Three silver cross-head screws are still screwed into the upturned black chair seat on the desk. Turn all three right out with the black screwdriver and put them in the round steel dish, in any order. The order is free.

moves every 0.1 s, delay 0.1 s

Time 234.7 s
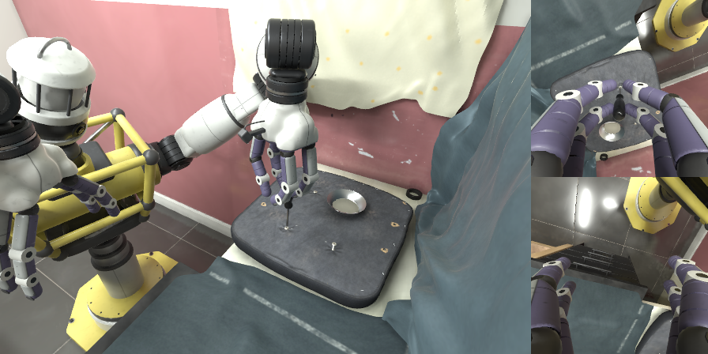C536 R390622361500600500524500597202t529383735i529616735m471616735r471384735e314593289 L510611394498600501441498581012t529519735i529482735m471477736r471523735e508576500

hold
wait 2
L500502500
L500503500
L500503500
L500502500
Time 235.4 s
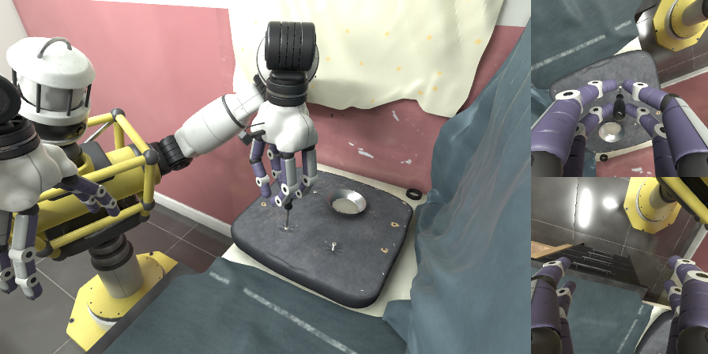C536 R390622361500600500524500597202t529383735i529616735m471616735r471384735e314593289 L510612394498600501441498581012t529519735i529482735m471477736r471523735e509577500

L500502501
hold
L500501500
L500502499
hold
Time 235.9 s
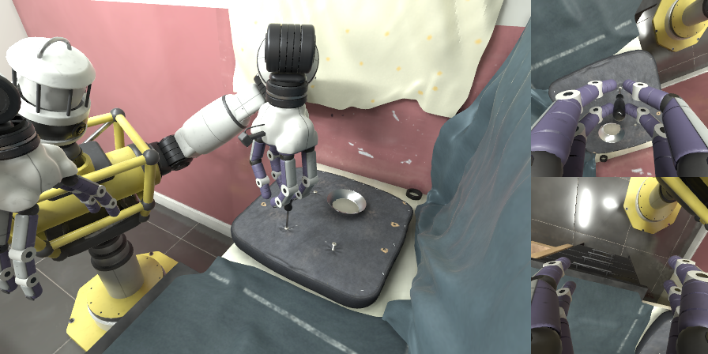C536 R389622361500600500524500597202t529383735i529616735m471616735r471384735e314593289 L510612394498600501441498581012t529519735i529482735m471477736r471523735e509577500

L500500500
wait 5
L500501500
L500502500500498500500
L502503498499489499500
L504503496499477499500
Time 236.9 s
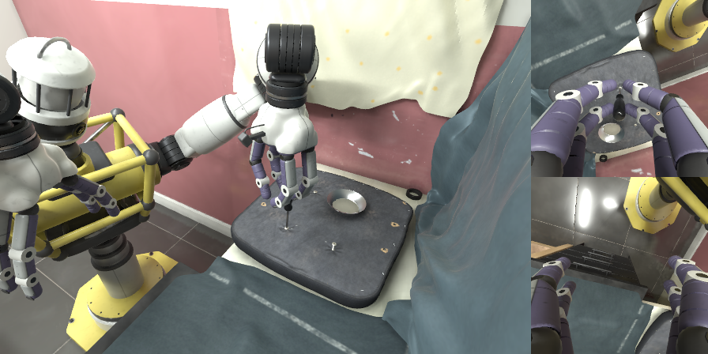C536 R389622361500600500524500597202t529383735i529616735m471616735r471384735e314593289 L510612394498600501440498580012t529519735i529482735m471477736r471523735e509577500

L507504495499463498500e494491502
L510504494499451498500e490486503
L511503495499447498500e489486503
L514503498498446497500e490487504
L514503501498447496500e490487507
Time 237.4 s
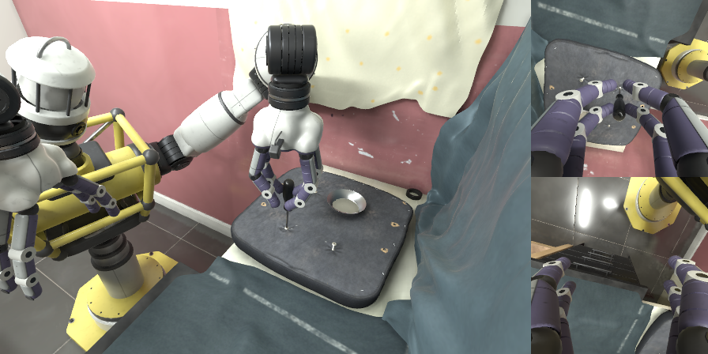C536 R389622361500600500524500597202t529383735i529616735m471616735r471384735e314593289 L514613391502600501402501521012t529519735i529482735m471477736r471523735e505572500

L512502503498447496500e489487507
L511502505497448496500e489487508
L511502507497449496500e488487509
L509502509498450496500e487486508
L507502510498450496500e486485508
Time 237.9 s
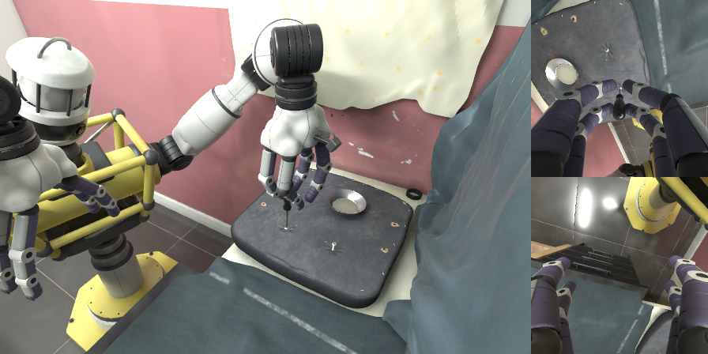C536 R389622361500600500524500597202t529383735i529616735m471616735r471384735e314593289 L520612393507600503430507429012t529519735i529482735m471477736r471523735e498564502

L505502510498450495500e485485508
L503502512498449495500e483484507
L500502512499449495500e482484505
L498502512499449495500e480483504
L496502510499450495500e479482502
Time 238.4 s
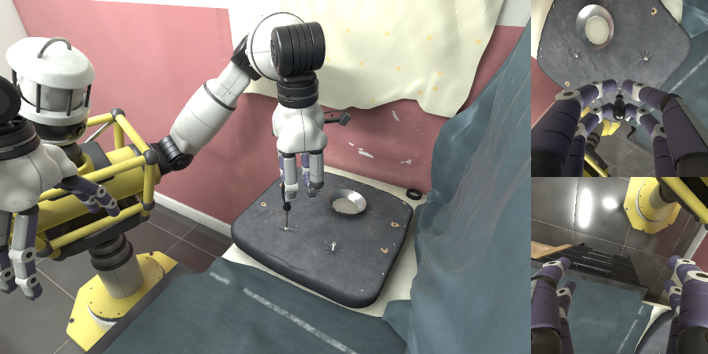C536 R389622361500600500524500597202t529383735i529616735m471616735r471384735e314593289 L522612399508599508518507402012t529519735i529482735m471477735r471523735e489556504

L494502509499449494500e477482499
L493503508500450495500e476483497
L492503507500452496500e477484494
L492503505500454496500e484489495
L491503503501453496500e493495496
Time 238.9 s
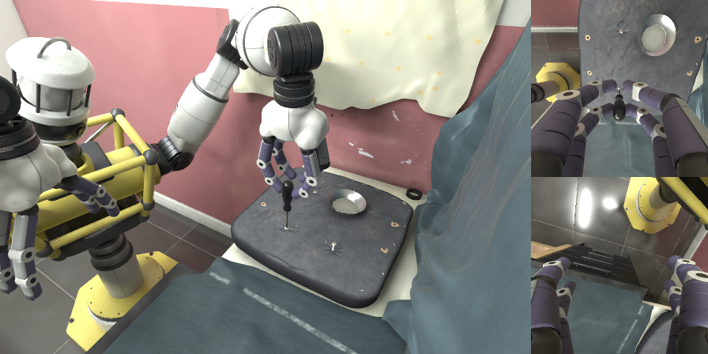C536 R389622361500600500524500597202t529383735i529616735m471616735r471384735e314593289 L518611404504599514594501465012t529519735i529482735m471477735r471523735e476546503

L491503501501454497500e499499497
L491503499500454497500e501501498
L491503498500453497500e501502499
L491504497500453497500e501501499
L493504495500454498500e502501499
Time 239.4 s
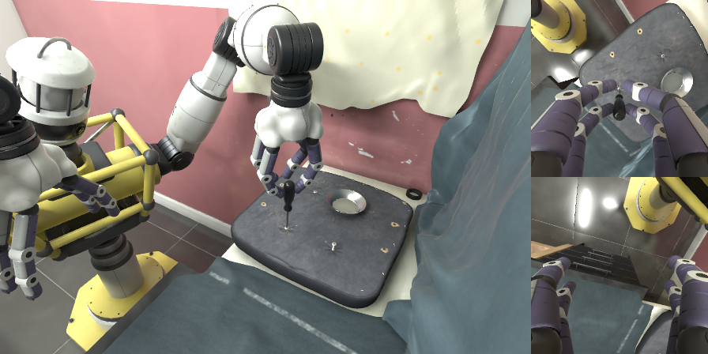C536 R389622361500600500524500597202t529383735i529616735m471616735r471384735e314593289 L512612404498599513587495549012t529519735i529482735m471477735r471523735e476546503

L494503494500456498500e505503499
L496504494501465499500e510507500
L497503496501476499500e512508500
L499503498501488500500
hold
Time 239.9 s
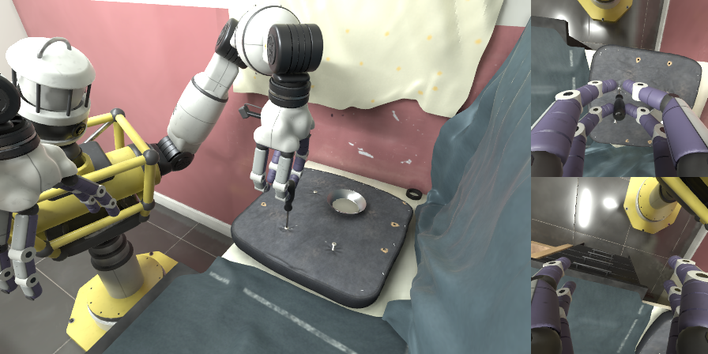C536 R389622361500600500524500597202t529383735i529616735m471616735r471384735e313593289 L509612401495599510541493591012t529519735i529482735m471477735r471523735e478547504

hold
L501503501
L501502502500504501500e508506501
L502500503501514502500e522516502
L504499505501525503500e534526500
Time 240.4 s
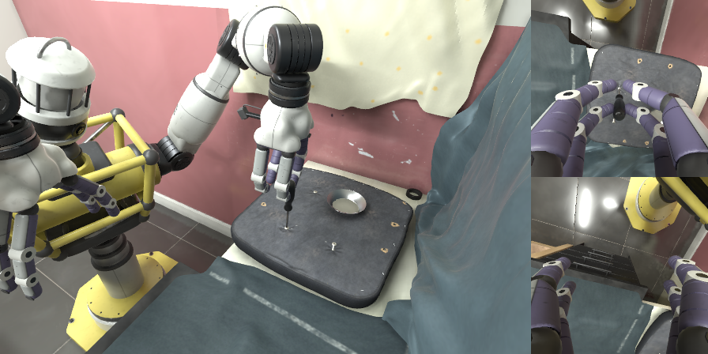C536 R389622361500600500524500597202t529383735i529616735m471616735r471384735e314593289 L509612401495599509544494590012t529519735i529482735m471477735r471523735e483550504

L506499507501536503500e532526499
L508499508501542503500
L509499506502546503500
L511500505502550503500
L511501502502550503500e514514495
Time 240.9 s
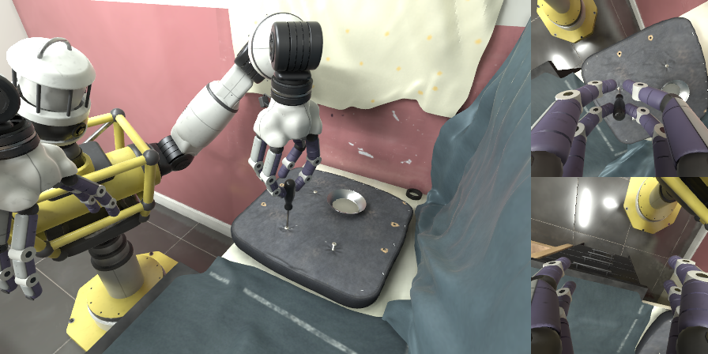C536 R389621361500600500524500597202t529383735i529616735m471616735r471384735e313593289 L513611404498599513590496544012t529519735i529482735m471477735r471523735e494560505

L511501501502549503500e512512495
L510501498502546503500e506506496
L509501497501542502500e504505497
L508500496501542502500e507508497
L509501494501544502500e509511497
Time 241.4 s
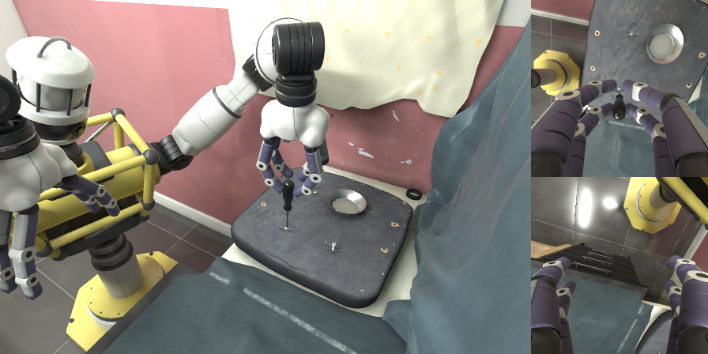C536 R389621361500600500524500597202t529383735i529616735m471616735r471384735e314593289 L518611404504599514590502457012t529519735i529482735m471477735r471523735e500566503

L508501492500546502500e510511497
L505501491500547502500e510512497
L504501490500548502500e510512496
L502501489501548502500e509512495
L501501489501548503500e508511496
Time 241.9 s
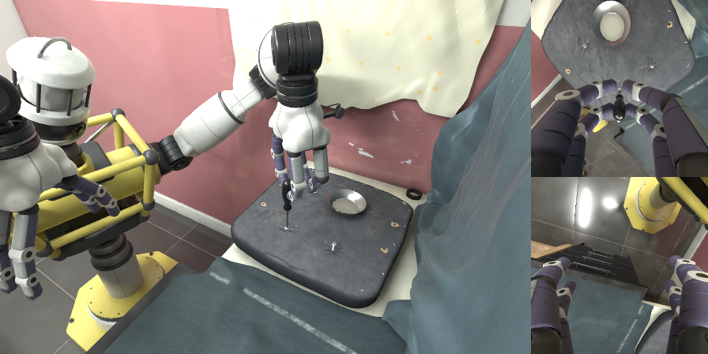C536 R390622361500600500524500597202t529383735i529616735m471616735r471384735e313593289 L522611399509599508514507401012t529519735i529482735m471477735r471523735e507574500

L499501489500547503500e508511497
L496501490500548503500e509513497
L494501490500550503500e509513496
L492501491500551503500e508512496
L491501493500550503500e507511495
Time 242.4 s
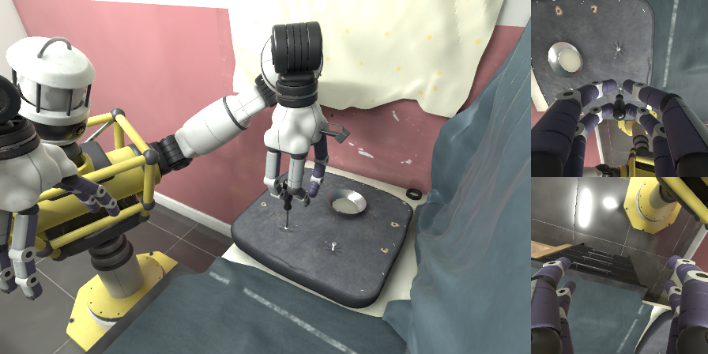C536 R390622361500600500524500597202t529383735i529616735m471616735r471384735e313593289 L521612393508600502435506424012t529519735i529482735m471477735r471523735e510579498

L490501495500549504500e506510496
L490501497501547504500e504507497
L489500500501548503500e502503499
L489500501500548503500e500500501
L490500503501547504500e498497502
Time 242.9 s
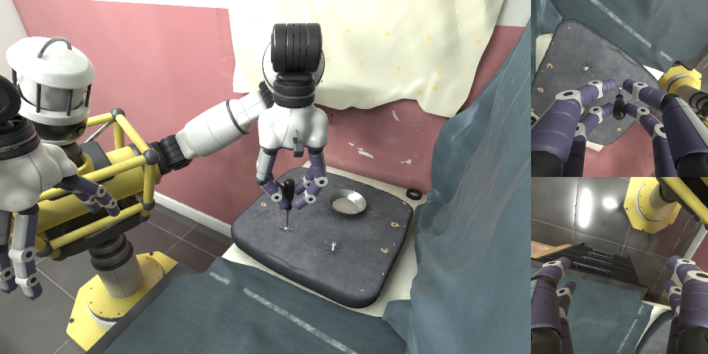C536 R389621361500600500524500597202t529383735i529616735m471616735r471384735e313593289 L515612391501600499400501508012t529519735i529482735m471477736r471523735e513583496

L491500505501546504500e497495502
L492499505501541503500e496494503
L494501506500533502500e497495503
L498502503e497495503
L502503499500491500500e497494503
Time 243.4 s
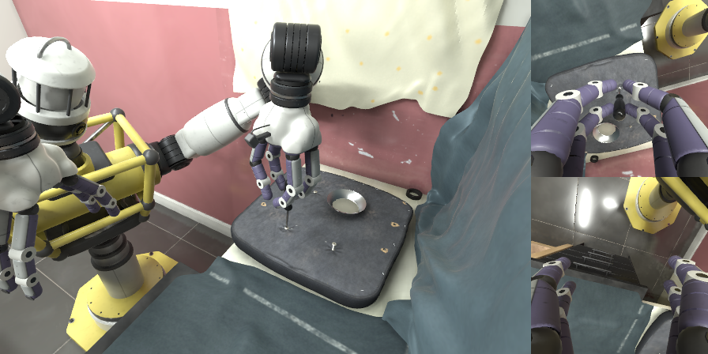C536 R390622361500600500524500597202t529383735i529616735m471616735r471384735e314593289 L510612394495600501437496578012t529519735i529482735m471477735r471523735e512581498

L505504495500470499500
L508504494500456498500e493490505
L510503494499449497500e491488507
L511503496499447497500e491488508
L512503499498447497500e492488509
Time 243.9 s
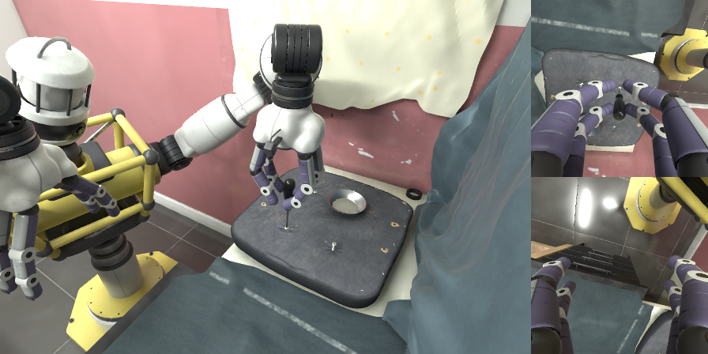C536 R389622361500600500524500597202t529383735i529616735m471616735r471384735e314593289 L514612391499600500403499525012t529519735i529482735m471477735r471523735e507574500

L512503501498447496500e491488510
L512503503498448496500e490487509
L511503504498447496500e490487508
L510502507498448496500e489486508
L508502509498449495500e488486508
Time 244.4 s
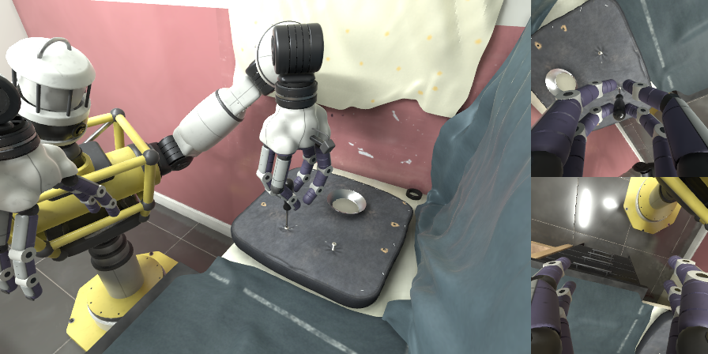C536 R389622361500600500524500597202t529383735i529616735m471616735r471384735e314593289 L519612393505600501420505441012t529519735i529482735m471477735r471523735e502568502

L507502510499448495500e486485507
L505502510499448496500e486485505
L503502511499447495500e484484504
L500502512499448495500e483484504
L497502511500448495500e482484503
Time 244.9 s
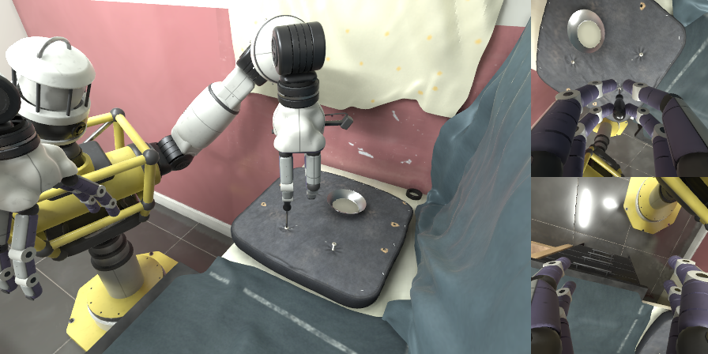C536 R389622361500600500524500597202t529383735i529616735m471616735r471384735e314593289 L522612398508599507504507400012t529519735i529482735m471477735r471523735e494560504

L496502510500449496500e482484501
L493503509500447496500e480483499
L492503508500448495500e479483498
L491503506501448495500e478484497
L490503504501448496500e477484495
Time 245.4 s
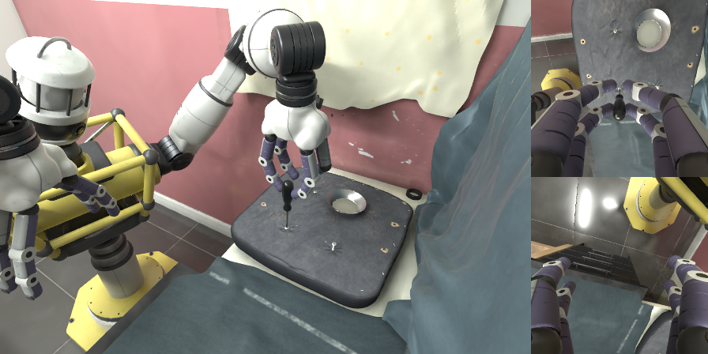C536 R389622361500600500524500597202t529383735i529616735m471616735r471384735e314593289 L519611404505599513585503448012t529519735i529482735m471477735r471523735e484551504

L490503502500450496500e480486495
L490503499500451496500e489492496
L490503498501451497500e496498497
L491504496501452497500e500500497
L491504494501452497500e501501498
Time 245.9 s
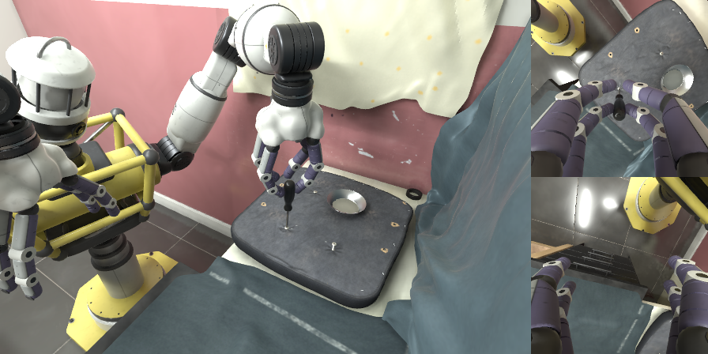C536 R389621361500600500524500597202t529383735i529616735m471616735r471384735e314593289 L513611404498599513593497538012t529519735i529482735m471477735r471523735e476546503

L492504493500452497500e502501498
L494504491500452498500e502502498
L496504491500456498500e507505499
L498504493500464499500e516511501
L499503496500476500500e518512502
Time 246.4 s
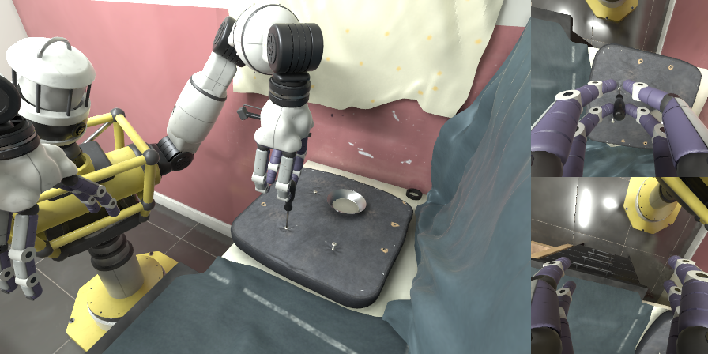C536 R389622361500600500524500597202t529383735i529616735m471616735r471384735e314593289 L509612399494600508524493597012t529519735i529482735m471477735r471523735e478547504

L501503498500489501500e512508501
L500503499501497501500
hold
hold
L501501503501511502500e522517502
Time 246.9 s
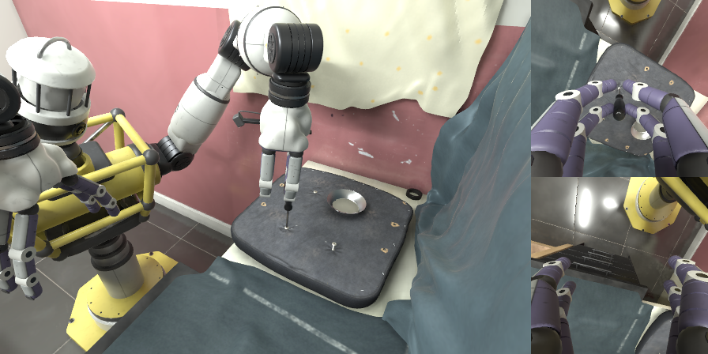C536 R389622361500600500524500597202t529383735i529616735m471616735r471384735e314593289 L509612398494600507509493599012t529519735i529482735m471477735r471523735e480548504

L501500506501525503500e538530502
L505500509501537503500e534529500
L505499509501546504500e524521497
L507499509502549504500e518517495
L509500508502549504500e515515494
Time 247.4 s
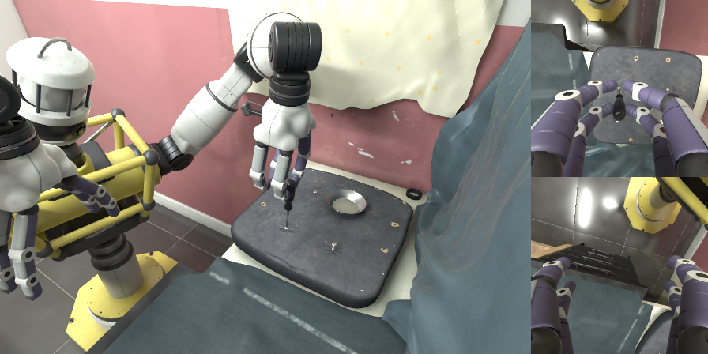C536 R389621361500600500524500597202t529383735i529616735m471616735r471384735e313593289 L510611402496599511566495575012t529519735i529482735m471477735r471523735e495561505

L509501505502545503500e513514494
L509501503502542502500e507508495
L509500502502539502500e504504496
L509500501501540502500e507507496
L510501499501544502500e507508496
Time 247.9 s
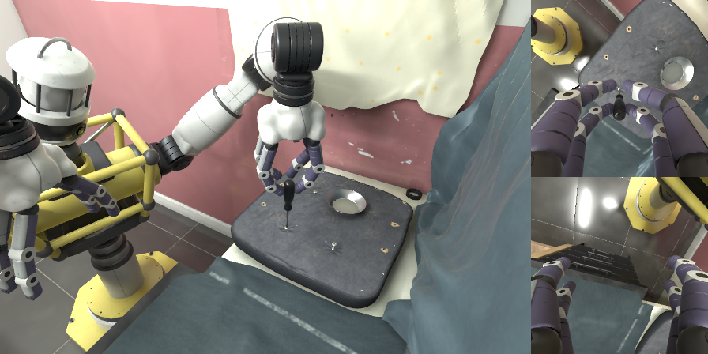C536 R389621361500600500524500597202t529383735i529616735m471616735r471384735e313593289 L515611405501599515600499501012t529519735i529482735m471477735r471523735e501567503

L510501497501546502500e505507497
L509500494501546502500e505506496
L509500494501546502500e506506497
L508501493501547502500e507508497
L506501491500549502500e509511497
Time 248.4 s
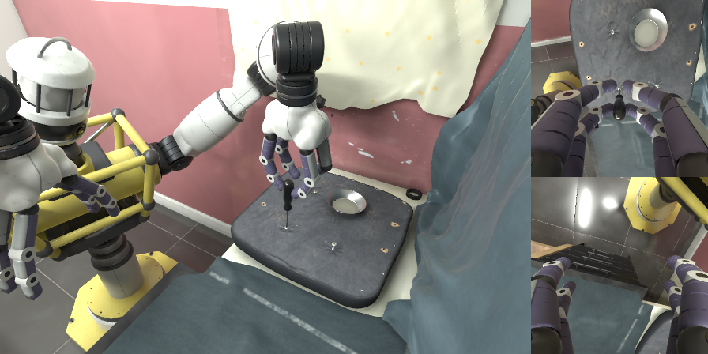C536 R389621361500600500524500597202t529383735i529616735m471616735r471384735e313593289 L520611403506599513571504430012t529519735i529482735m471477735r471523735e504570502

L504502489500548502500e509512497
L502501489500548503500e508511496
L500500489500548503500e508511496
L499501489500549503500e509512496
L496501490500549502500e508511496
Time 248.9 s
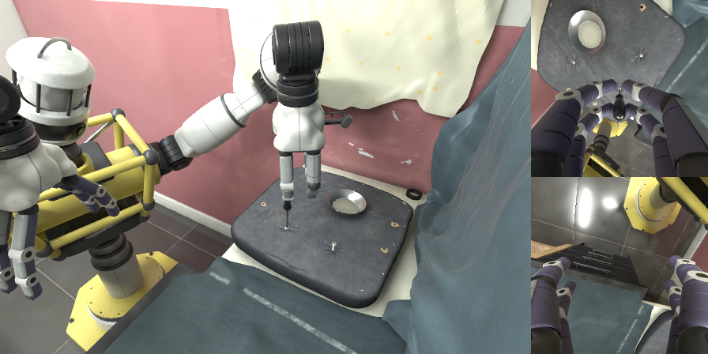C536 R389622361500600500524500597202t529383735i529616735m471616735r471384735e314593289 L522611397509599506486507401012t529519735i529482735m471477735r471523735e508576499

L494501491500548502500e507511496
L493501492500549503500e507511496
L492501493501548504500e506510495
L490500495500548503500e505507496
L489501497500549503500e503504499
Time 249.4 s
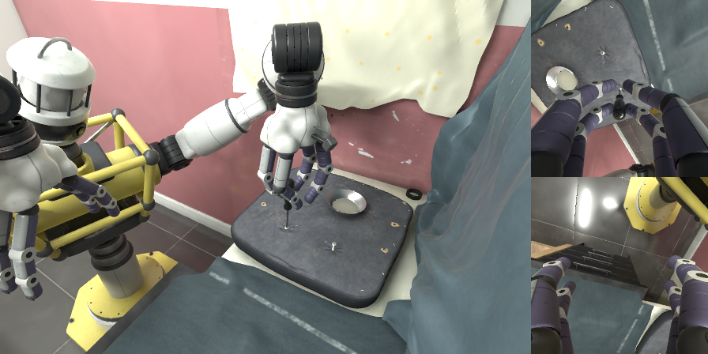C536 R390621361500600500524500597202t529383735i529616735m471616735r471384735e314593289 L519612392505600500412504453012t529519735i529482735m471477736r471523735e512582497

L489501500501548504500e501502500
L489501501501548504500e499499500
L490500503500548503500e498496502
L490499505500547503500e497495503
L492500505501540503500e497495503
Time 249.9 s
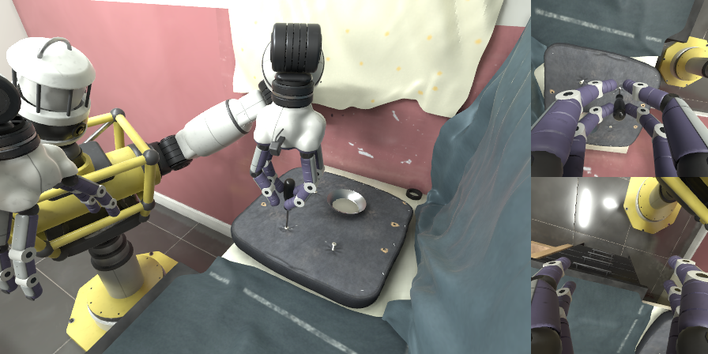C536 R390622361500600500524500597202t529383735i529616735m471616735r471384735e314593289 L513612392498600499410499544012t529519735i529482735m471477736r471523735e512583497

L495501505501533503500e497495502
L498502502501514502500e496494503
L502504499500490500500
L505504495500469498500
L508504494499455497500e493489506
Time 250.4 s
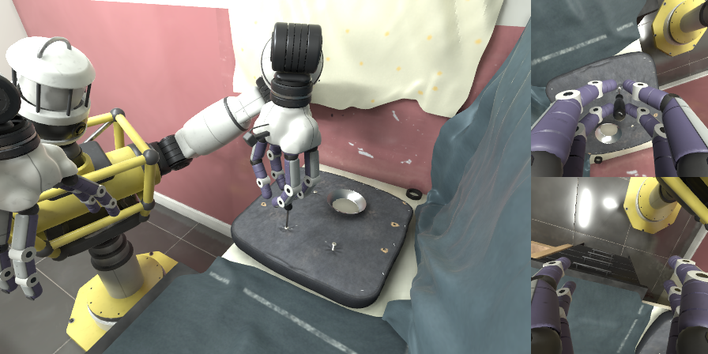C536 R389622361500600500524500597202t529383735i529616735m471616735r471384735e313593289 L511612393496600501429496571012t529519735i529482735m471477735r471523735e510579499

L510504494499449497500e491487508
L512503496498447497500e492488509
L513503499498447497500e492488509
L512503501498448497500e491488509
L512503503498448496500e490488509
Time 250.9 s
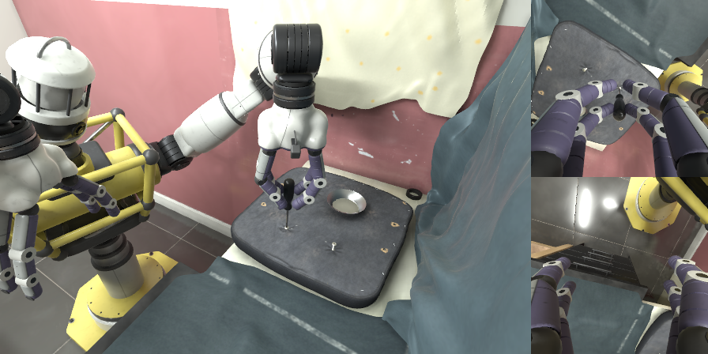C536 R389622361500600500524500597202t529383735i529616735m471616735r471384735e314593289 L516612391502600500400502493012t529519735i529482735m471477735r471523735e505572500

L511503505498447495500e489487509
L510503507498449495500e489487509
L508503509498449496500e488486508
L507503510498447496500e487485507
L505503511499448495500e486485506
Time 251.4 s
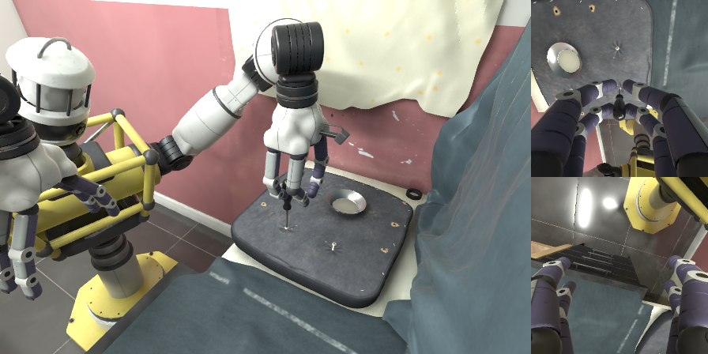C536 R389622361500600500524500597202t529383735i529616735m471616735r471384735e314593289 L522612395507600504458506409012t529519735i529482735m471477735r471523735e497563503

L502503512500448495500e484484504
L499503511500449495500e484485503
L498503511500448495500e483485503
L496503511500448495500e481483501
L494503509500449495500e480483500
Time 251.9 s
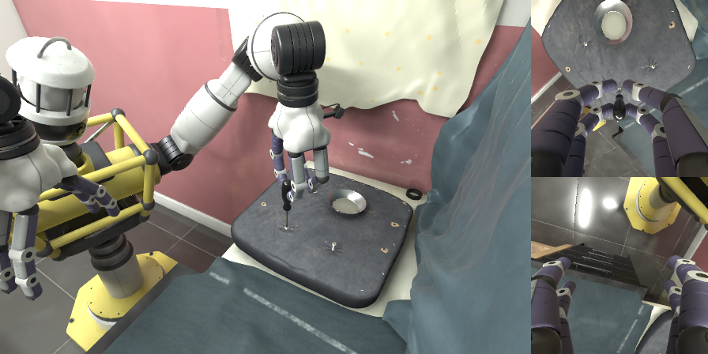C536 R389622361500600500524500597202t529383735i529616735m471616735r471384735e314593289 L522611401507599510544506410012t529519735i529482735m471477735r471523735e490556504

L492503507500449495500e479484498
L490503506501447496500e478484496
L490503504501448496500e477483495
L490504502501449496500e480486495
L489504499501451496500e489493496
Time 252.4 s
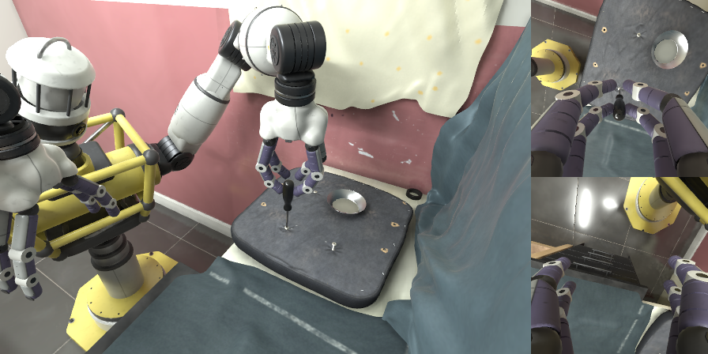C536 R389621361500600500524500597202t529383735i529616735m471616735r471384735e314593289 L516611405501599514600500495012t529519735i529482735m471477735r471523735e477546503

L490504497501452497500e497499497
L491504496501452497500e500501498
L492504495500453497500e501501499
L493504493500453497500e502501498
L495504492500453498500e503501498
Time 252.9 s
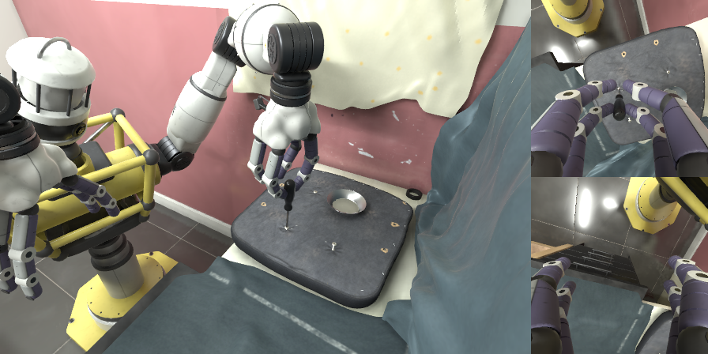C536 R389622361500600500524500597202t529383735i529616735m471616735r471384735e314593289 L510611403496599511566494575012t529519735i529482735m471477735r471523735e476545503

L496504491500457499500e509505499
L497504493500465499500e517512501
L500504495501477500500e517513501
L500504498501490501500e511508500
hold
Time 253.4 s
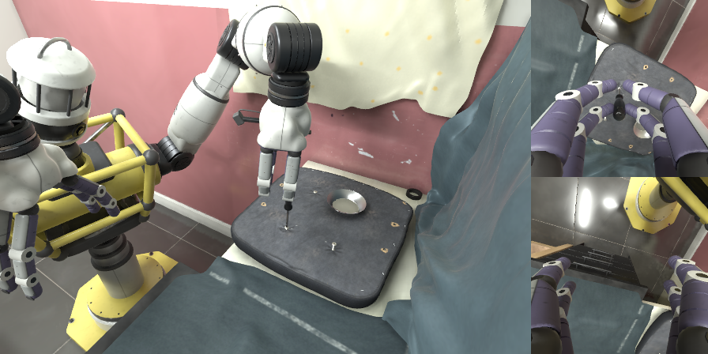C536 R389622361500600500524500597202t529383735i529616735m471616735r471384735e313593289 L509612399494600507510493599012t529519735i529482735m471477735r471523735e480549504

hold
L501503500500501501500
L501502502501511501500e521516500
L502500505501524502500e536529500
L505500508501536504500e533528498
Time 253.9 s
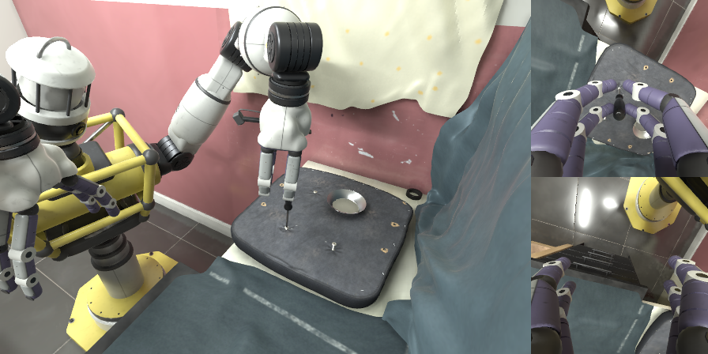C536 R389621361500600500524500597202t529383735i529616735m471616735r471384735e313593289 L509611399495600508522493597012t529519735i529482735m471477735r471523735e488554505

L505499510502546504500
L507499510502550504500
L509500507502549504500
L510501505502547503500e513514494
L509501503502543503500e506507496
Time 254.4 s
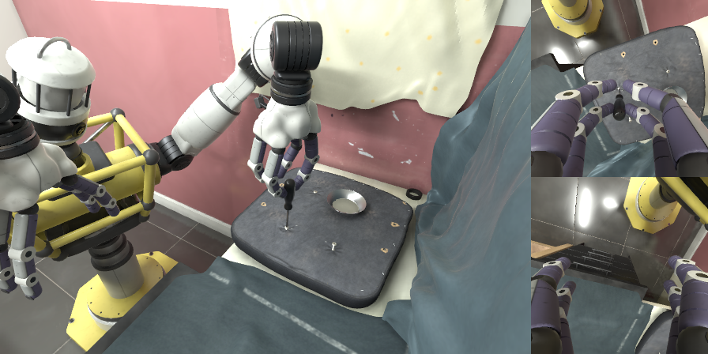C536 R390621361500600500524500597202t529383735i529616735m471616735r471384735e314593289 L513611404497599513589496545012t529519735i529482735m471477735r471523735e499565504

L508500502502540502500e503503497
L510500501501540502500e506506497
L510501499501543502500e507508497
L511501497501545502500e506507497
L509500495501546502500e505506497
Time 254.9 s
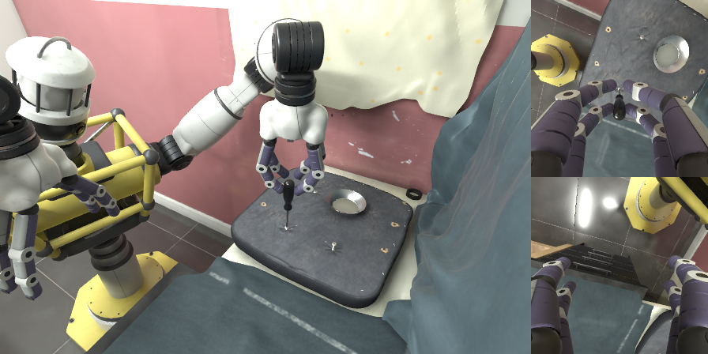C536 R390622361500600500524500597202t529383735i529616735m471616735r471384735e313593289 L517611405503599514597501474012t529519735i529482735m471477735r471523735e501568503

L509500494501548502500e506507497
L507501492501548502500e507509497
L506501490500548502500e508511497
L504501490500548502500e509512497
L502501490500548503500e509512497
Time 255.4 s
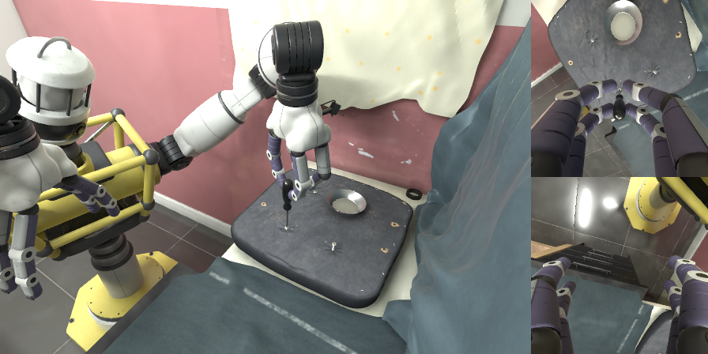C536 R389622361500600500524500597202t529383735i529616735m471616735r471384735e314593289 L522611401508599510539506408012t529519735i529482735m471477735r471523735e505572501

L500501489500548503500e508511496
L498501489500549503500e508511496
L496502490500547502500e508511495
L494501491500548503500e508512495
L493501492500548503500e507510495
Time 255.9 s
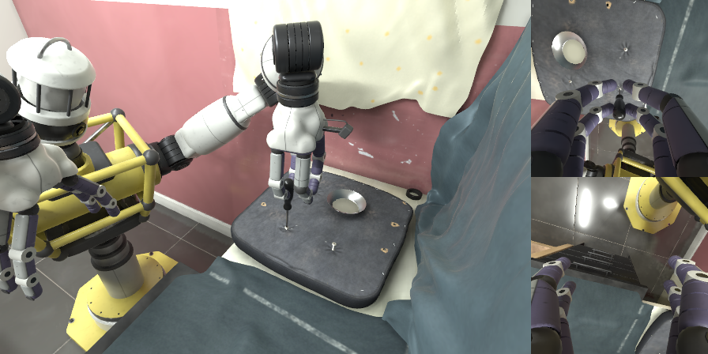C536 R389622361500600500524500597202t529383735i529616735m471616735r471384735e314593289 L521611394508600502442506419012t529519735i529482735m471477736r471523735e511580498

L492501493500549503500e506509496
L490501495500548503500e504506497
L490501497501548503500e502504498
L489500499501548504500e501502499
L489500501500549504500e500499501
